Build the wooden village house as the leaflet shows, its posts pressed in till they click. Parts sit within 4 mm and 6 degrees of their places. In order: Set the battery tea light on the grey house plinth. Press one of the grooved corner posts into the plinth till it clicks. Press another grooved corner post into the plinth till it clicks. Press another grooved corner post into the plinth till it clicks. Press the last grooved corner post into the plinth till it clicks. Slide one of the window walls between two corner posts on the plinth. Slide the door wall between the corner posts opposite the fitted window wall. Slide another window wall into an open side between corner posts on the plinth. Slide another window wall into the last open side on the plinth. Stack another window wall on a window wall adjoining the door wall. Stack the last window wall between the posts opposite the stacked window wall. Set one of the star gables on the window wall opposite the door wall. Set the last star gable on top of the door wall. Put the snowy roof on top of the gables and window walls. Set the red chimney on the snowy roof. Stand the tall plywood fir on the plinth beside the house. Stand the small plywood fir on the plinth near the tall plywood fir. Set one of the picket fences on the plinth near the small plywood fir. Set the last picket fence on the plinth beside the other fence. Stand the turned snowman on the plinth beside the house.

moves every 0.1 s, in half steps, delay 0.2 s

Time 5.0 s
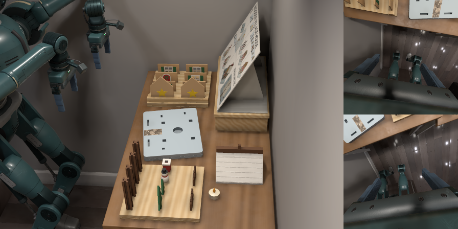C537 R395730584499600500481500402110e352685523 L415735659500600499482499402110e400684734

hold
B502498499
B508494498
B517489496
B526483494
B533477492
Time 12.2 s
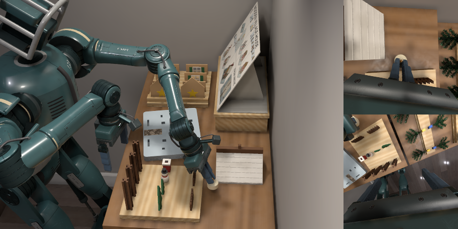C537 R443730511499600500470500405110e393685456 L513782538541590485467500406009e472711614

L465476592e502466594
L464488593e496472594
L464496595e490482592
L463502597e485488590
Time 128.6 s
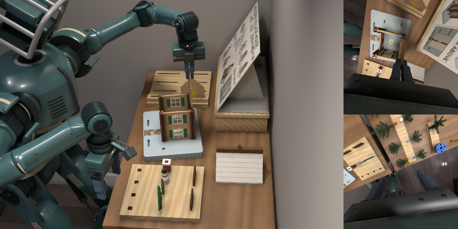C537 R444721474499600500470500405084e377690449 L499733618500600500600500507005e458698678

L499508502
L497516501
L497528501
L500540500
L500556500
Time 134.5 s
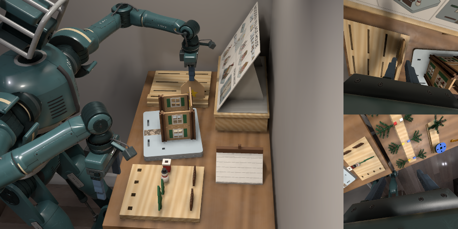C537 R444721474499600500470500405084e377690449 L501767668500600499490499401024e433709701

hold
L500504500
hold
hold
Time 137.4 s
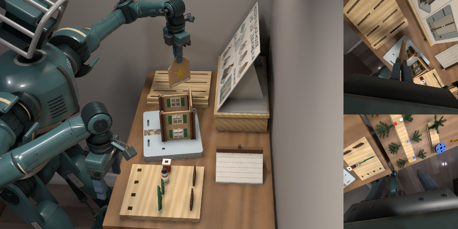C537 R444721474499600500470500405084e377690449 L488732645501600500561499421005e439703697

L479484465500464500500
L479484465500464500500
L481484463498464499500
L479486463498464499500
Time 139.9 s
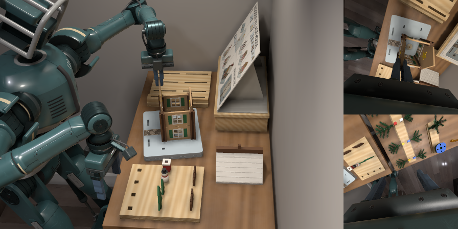C537 R444721474499600500470500405084e377690449 L471740616499600500600501507005e451700687

L498540499
L498522499
hold
hold
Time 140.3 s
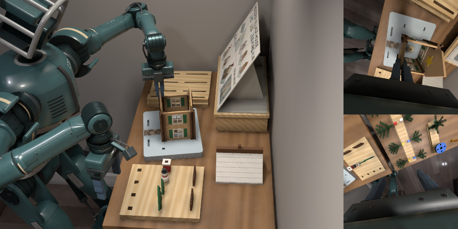C537 R444721474499600500470500405084e377690449 L471750616500600500600500507005e450704689

L498500499499500502527
hold
hold
hold
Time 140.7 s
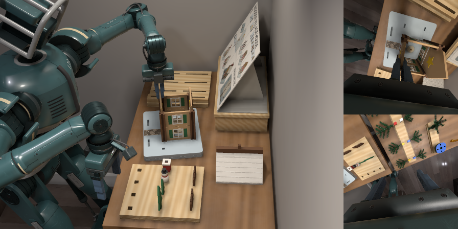C537 R444721474499600500470500405084e377690449 L471752616500600500600500507008e450704689

hold
hold
L500496500
L502474501
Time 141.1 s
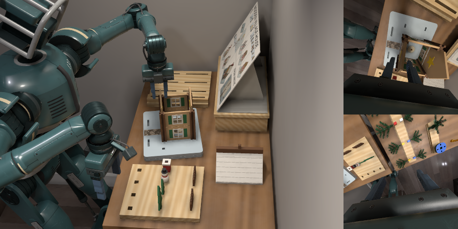C537 R444721474499600500470500405084e377690449 L471752616499600500600501507032e450704689

L504448499500502500500
L517438489503512499500e518474479
L529442479506522500500e532470465
L541464470508530501500e537474456
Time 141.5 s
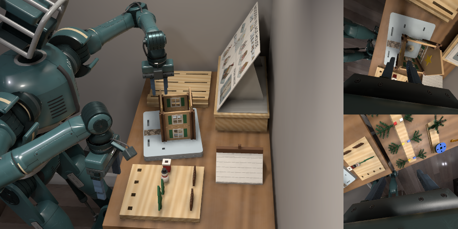C537 R444721474499600500470500405084e377690449 L471746616499600500600501506032e450703688

L548486466506536500500e537484452
L551500465507538498500e537496450
L548506466507536498500e535500451
L548512466508536496500e530498453
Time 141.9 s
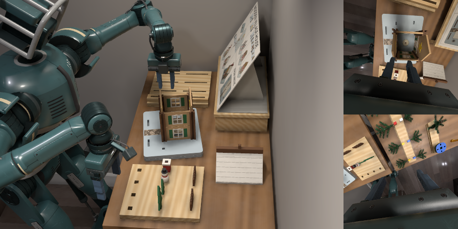C537 R444721474499600500470500405084e377690449 L479738610500600504599501485032e458697679

L548516466508536496500
L551518465506536496500
L548518466506536496500
L549520464506536496500
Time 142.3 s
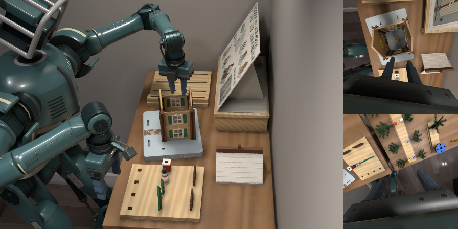C537 R444721474499600500470500405084e377690449 L490740603503600509591501459032e464697669

L549520464506536496500
L549520464504536495500
L551518465505536493500
L551518465505536493500
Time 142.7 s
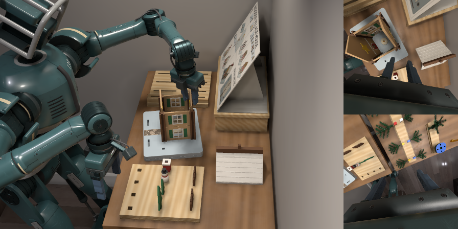C537 R444721474499600500470500405084e377690449 L500745595509599512577501436032e469698659

L549520464505536493500
L550520463505536493500
L550518463503536492500
L550520463503538492500
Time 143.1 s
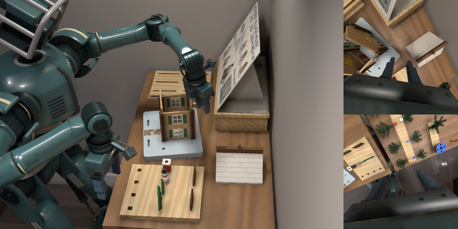C537 R444721474499600500470500405084e377690449 L511749587516598512557501418032e472700650

L551522463503538492500
L550522461503536492500
L548522460501536492500
L550524463501536492500
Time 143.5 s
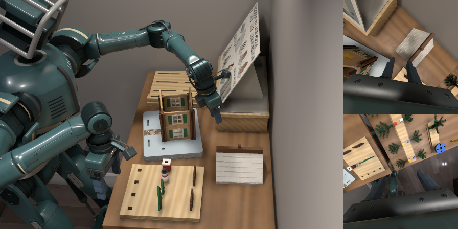C537 R444721474499600500470500405084e377690449 L520753580523597509536501407032e473702641

L550528463500536494500
L545532463500534494500
L539536469500530494500
L526534480499520496500
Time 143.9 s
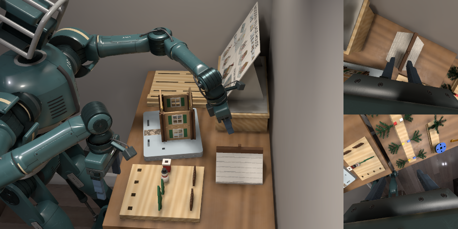C537 R444721474499600500470500405084e377690449 L532759571531595502506500400032e474705633

L515530488499510497500
L505518493499504497500
L501508498
hold
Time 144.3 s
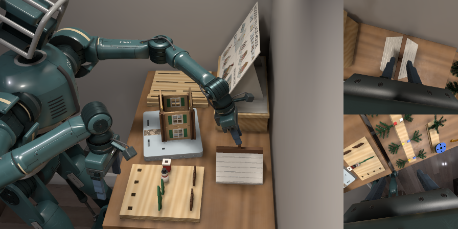C537 R444721474499600500470500405084e377690449 L539766566533594497491500400032e474709627

hold
L501514503
L501530504
L501542504497498501500
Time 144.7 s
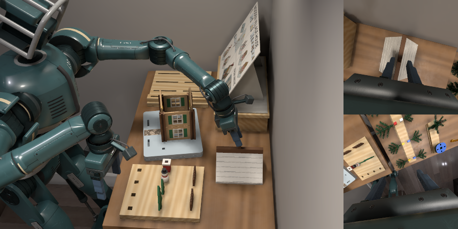C537 R444721474499600500470500405084e377690449 L539767566534594496490500401032e474710627

L499540502
L500534500500500500500
L501524498
L500514500
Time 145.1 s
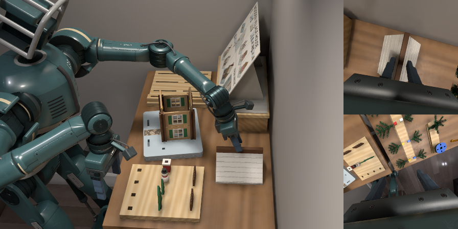C537 R444721474499600500470500405084e377690449 L539775567534594496491499400032e474714628

hold
hold
hold
L500498500500500500468
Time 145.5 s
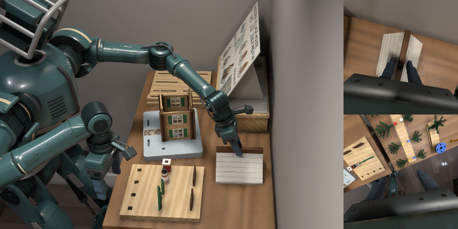C537 R444721474499600500470500405084e377690449 L539778566534594496491499400032e474715627

hold
hold
hold
hold
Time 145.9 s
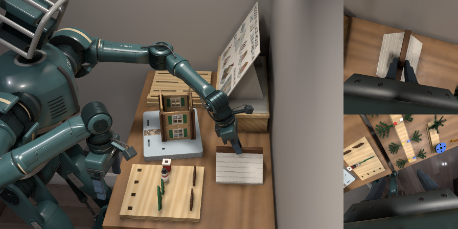C537 R444721474499600500470500405084e377690449 L539778566534594496490499400014e474715627

hold
L500488500
L500462500
L497430501
L494408504
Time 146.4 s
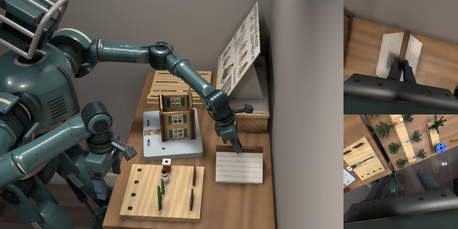C537 R444721474499600500470500405084e377690449 L539777567534594496490499400013e474715627

L492398505500498500500
L490396511
L483400517500498500500
L477402523500498500500
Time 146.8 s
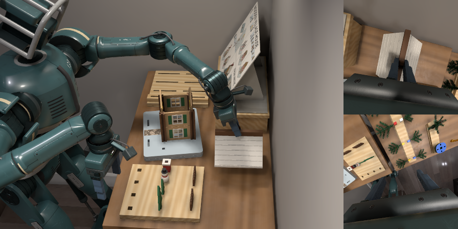C537 R444721474499600500470500405084e377690449 L537757568534594496491499400013e474706630

L470408530500498500500
L462412535500496500500
L453422543500496500500
L446432551500494500500
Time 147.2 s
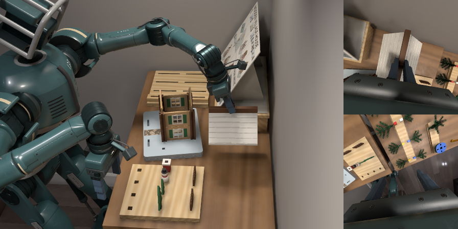C537 R444721474499600500470500405084e377690449 L532736573534594497492499400013e473696637

L439444559499494502500
L432454565499494502500
L429466568502494501500
L427476567502494501500e469488574
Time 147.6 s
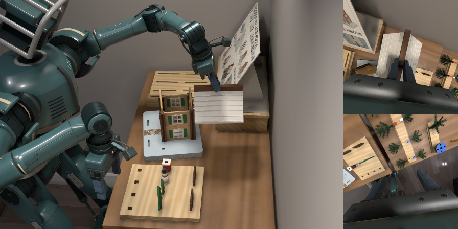C537 R444721474499600500470500405084e377690449 L520722585534594498496499400013e470689650

L428484565499494502500
L427488567499494502500
L429492566501494503500
L433494561501494503500
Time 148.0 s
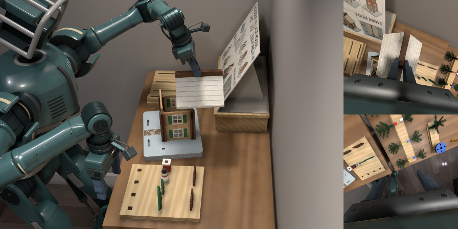C537 R444721474499600500470500405084e377690449 L504717599534594499501499400013e464687666

L439500557500494500500
L442506554500494500500
L453514543
L472522526499496502500
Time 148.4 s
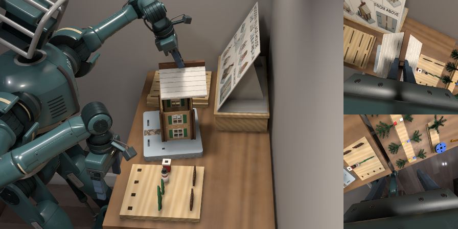C537 R444721474499600500470500405084e377690449 L491716612535594501505499400013e456689679

L488520510
L497510503
hold
L500500500
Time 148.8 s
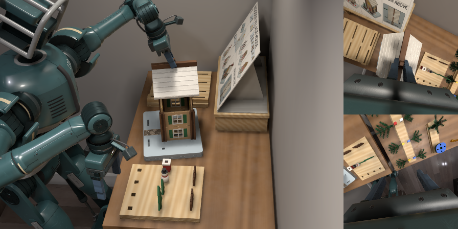C537 R444721474499600500470500405084e377690449 L485720617534594502507499400013e451693686

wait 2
L498524499
L498550499
L498566499500502500500
L498568499e492518510
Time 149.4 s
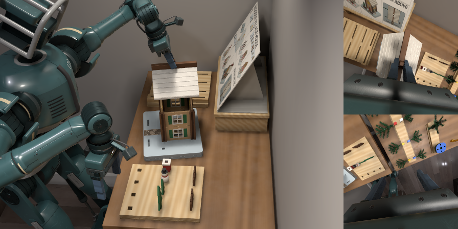C537 R444721474499600500470500405084e377690449 L485722617534594502507499400013e450693687

L498558499
L498538499
L498520499
hold
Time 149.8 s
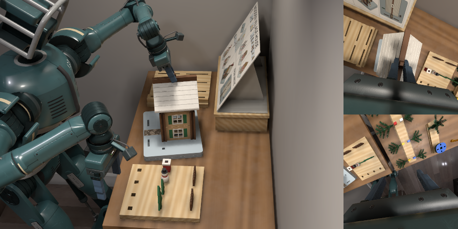C537 R444721474499600500470500405084e377690449 L485736617534594502506499400013e449698689

hold
hold
L501504503
L501512503
L500518500
